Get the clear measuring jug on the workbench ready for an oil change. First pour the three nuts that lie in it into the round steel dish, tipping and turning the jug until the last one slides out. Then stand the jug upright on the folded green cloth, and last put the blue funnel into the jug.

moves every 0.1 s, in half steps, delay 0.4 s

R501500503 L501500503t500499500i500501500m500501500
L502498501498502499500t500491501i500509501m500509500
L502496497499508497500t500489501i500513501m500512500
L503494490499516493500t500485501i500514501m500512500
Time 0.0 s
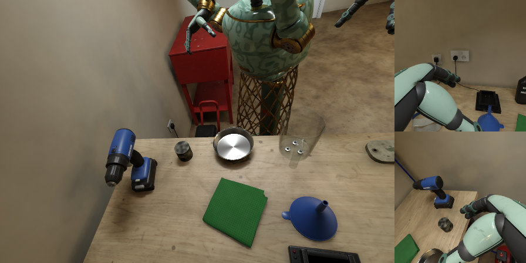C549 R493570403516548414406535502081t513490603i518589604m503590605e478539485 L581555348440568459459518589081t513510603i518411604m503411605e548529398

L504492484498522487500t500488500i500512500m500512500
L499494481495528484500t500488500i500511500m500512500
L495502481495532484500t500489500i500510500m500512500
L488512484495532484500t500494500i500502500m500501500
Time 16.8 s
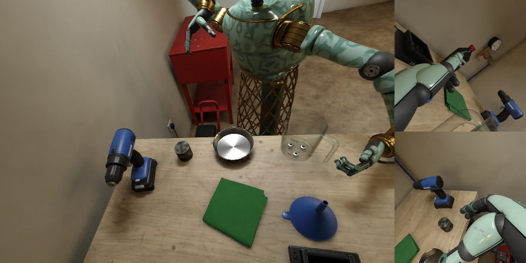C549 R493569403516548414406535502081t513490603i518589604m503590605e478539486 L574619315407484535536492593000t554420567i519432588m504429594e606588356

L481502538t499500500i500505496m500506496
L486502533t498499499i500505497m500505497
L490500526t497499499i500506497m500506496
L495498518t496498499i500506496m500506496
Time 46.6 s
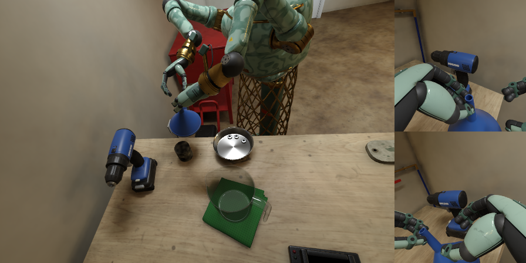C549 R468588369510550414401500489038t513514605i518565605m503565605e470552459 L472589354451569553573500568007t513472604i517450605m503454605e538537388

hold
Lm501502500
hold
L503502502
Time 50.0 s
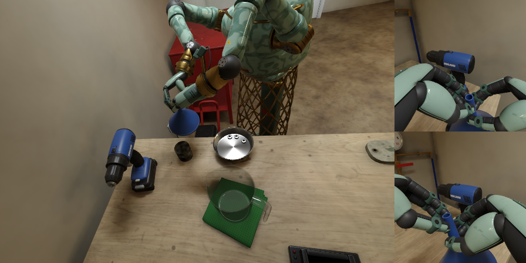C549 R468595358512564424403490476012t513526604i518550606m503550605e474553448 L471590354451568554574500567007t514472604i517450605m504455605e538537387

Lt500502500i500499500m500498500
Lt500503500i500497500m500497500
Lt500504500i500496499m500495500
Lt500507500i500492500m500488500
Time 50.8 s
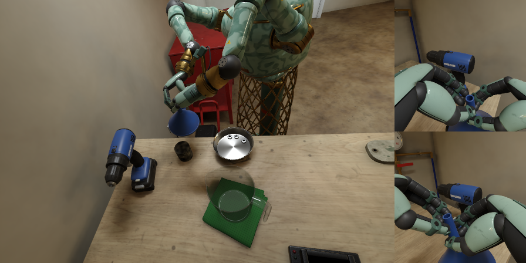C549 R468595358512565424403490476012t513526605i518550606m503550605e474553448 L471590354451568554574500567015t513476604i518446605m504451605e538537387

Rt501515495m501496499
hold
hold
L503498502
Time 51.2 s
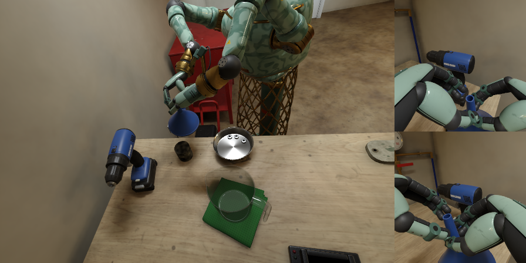C549 R468595358512564424403490476012t513526605i518550606m503550605e474553448 L471590354451568554574500567033t513484605i518437605m504438605e538538387

L509492496
L516480488
R503498504498500499500 L525472484504498500500
R502498505495500497500 L532468483511494501500
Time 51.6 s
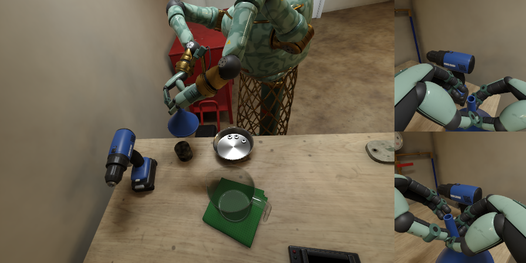C549 R468595358512564424403490476012t512526604i518550606m504550606e474553448 L471590354451568554574500567034t513484605i518437605m503437605e538537387

R501498510487502495500 L535468487517488503500
R499496513476502489500 L534472496524484502500
R498494515470502488500 L534478501529480502500
R497494517467504486500t503514496m500495498 L533478502530480503500
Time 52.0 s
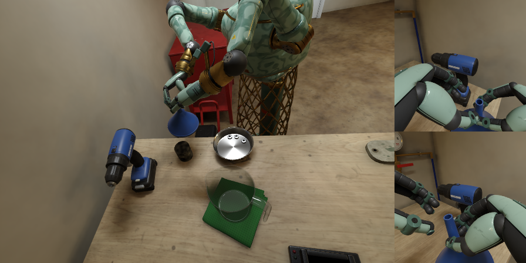C549 R468595358512564424403490476012t512526604i518550606m504551606e474553449 L474585351450567555574498568034t513484605i518437605m503437605e540536386

R497494517465504485500 L534478501530480503500
R498494515465502485500 L536478502530480503500
R499494513465502485500 L536478502530480503500
R499494513465502485500 L533478502530480503500
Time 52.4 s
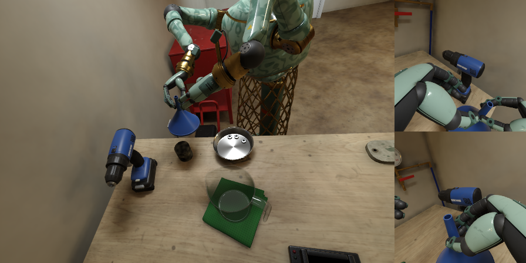C549 R468594360515548413402494480012t512526604i518550606m504551606e469557452 L482579349441555560564486575034t513484605i518437605m503437605e545533386

R499494513467502486500 L529482502527484501500
R501494514467504486500 L521488503520488502500
R499496513466504483500e493556505 L514492503511492501500e495500502
R499494513466502483500 L507496504504498500500
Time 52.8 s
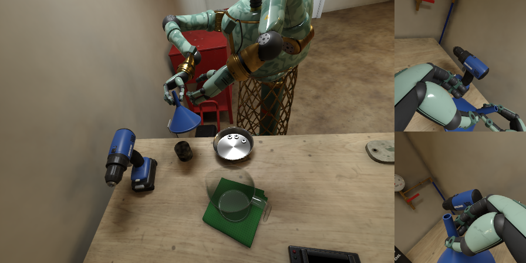C549 R468592362517521404402500483012t513526605i518550606m504550605e464567456 L489573349431539561553470579034t513484605i518437605m503437605e551530388

R498494512465502485500
R500494512465502485500
R500494512467504486500
R500494512467504486500
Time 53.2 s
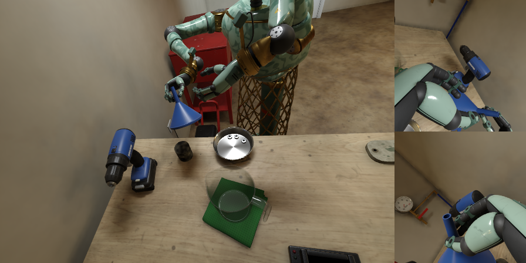C549 R467590365516494401402508484012t513526605i518550606m504550605e461578458 L493570349425530559547460579034t513484605i518437605m503437605e553528390

R502494513465502485500
R503492511465502485500
R501492510465504485500
R501494510465504485500
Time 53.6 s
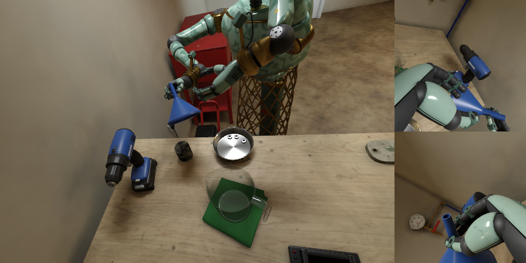C549 R466587367511468406402514483012t513526605i518550606m504550605e462587458 L492571349426530560547460579034t513484605i518437605m503437605e553528390

R500494512465502485500
R500492512467502486500
R501492510467504486500
R501492510467504486500
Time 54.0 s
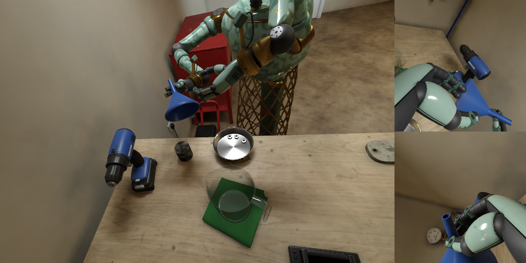C549 R466585369503441420404522480012t513526605i518550606m504550605e465597454 L493571349426530560547460579034t513484605i518437605m503437605e553528390

R502494508472502489500
R501496507482502492500
R499496506491500495500
R500498504497500498500
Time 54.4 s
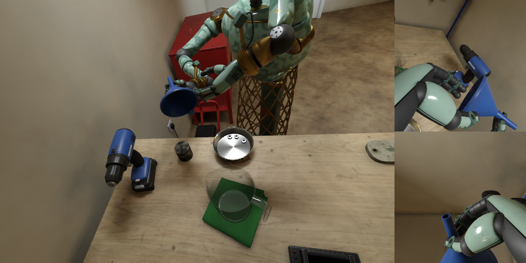C549 R466583371495424435406526477012t513526605i518550606m504550605e468601451 L493571349426530560547460579034t513484605i518437605m503437605e553528390

hold
hold
hold
L494502506t500498500i500502500
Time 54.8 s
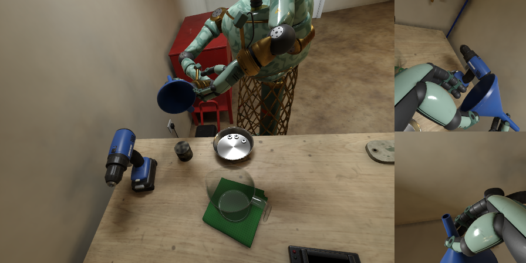C549 R466582372490418444407528474012t513526605i518550606m504550605e470603448 L493571349426530560547460579034t513484605i518437605m503437605e553528390

L484504512502502501500t500493499i500504499m500502500
L471508518503504499500t500494500i500505500m500505500
L465512522i500505500
L469512524500502500500t499497500m500505500
L475510525t500498500i500501500m500501500
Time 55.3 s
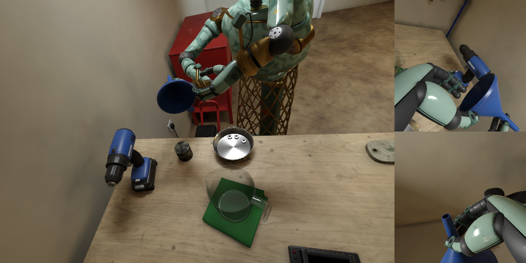C549 R466582372490417444407528475012t513526605i518550606m504550605e471603448 L492571349426530560547460578033t513483605i518438605m503437605e553529390

L485506519500500500500t500493498i500504499m500502499
L493502512t500497500i500505500m500505500
Rt503515495i499491497 L496500507t500497500m500504500
L500500504i500503501m500504501
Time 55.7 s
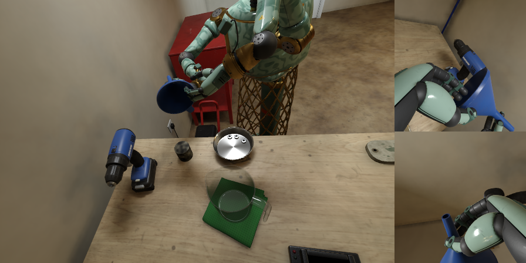C549 R466582372490417444407528475012t513526605i518550606m504550605e471603448 L484573353427529562549458577022t513478604i518443605m504443605e549530391

Lt500498500i500505500m500505500
Lt500497500i500505500m500505500
Li500506500m500505500
Lt500497501i500506500m500505500
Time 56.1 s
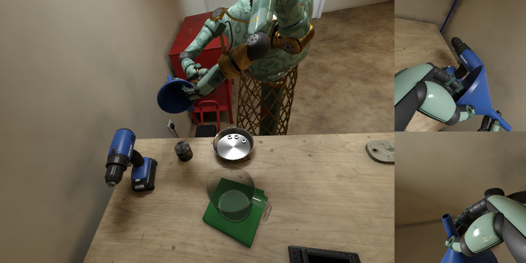C549 R466582372490417444407528475012t514526605i518550606m504550605e471603448 L482574355427529562549458577014t513474604i518448605m504447605e547530392

Lt500497501i500506500m500505500
Lt500496500m500505500
Lt500498499m500501499
Rt501514495 Lt500493498i499505498m500501499
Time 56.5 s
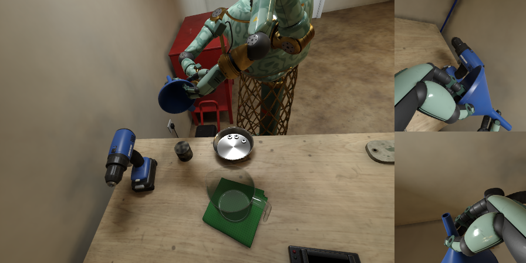C549 R466582372490417444407528475012t514526605i518551606m504550605e471603448 L483574355427529562549458577006t513471604i518454606m504453605e547530392

L500500504t501488495i499508496m500502498
Lt501485495i499509496
hold
Li499510496m500503499
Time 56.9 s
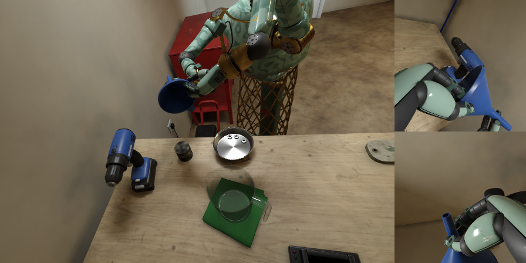C549 R466582372490417444407528475012t514526604i518551606m504550605e471603448 L483574355427529562549458577002t513471605i518456606m504457605e547530392

hold
hold
L502498505
hold
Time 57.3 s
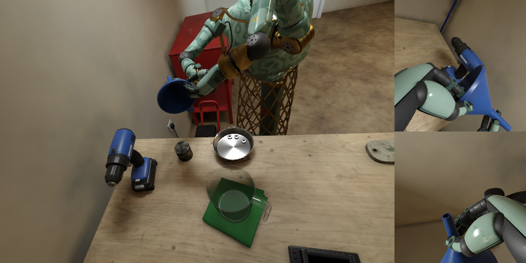C549 R466582372490417444407528475012t513526604i518550606m504550605e471603448 L482574355427529562549458577000t513468604i517457605m503457604e547530392

hold
hold
Rt500507498i500495498m500498499
Rt500501500i500499500m500499500
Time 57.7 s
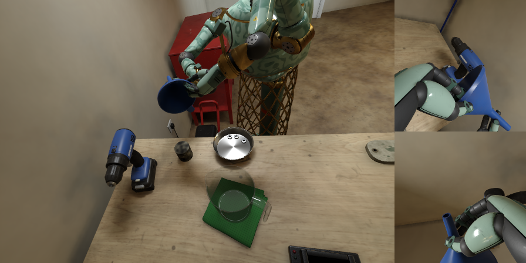C549 R466582372490417444407528475012t513526604i518551606m504550606e471603448 L482574355427529562549458577000t513468604i517457605m503457604e547530392

Rt500499500i500502500m500502500
Rt500497500i500503500m500503500
Rt500496500i500504500m500504500
Rt500492500i500509500m500509500
Rt500489500i500513500m500513500
Rt500492500
Ri500506499
hold
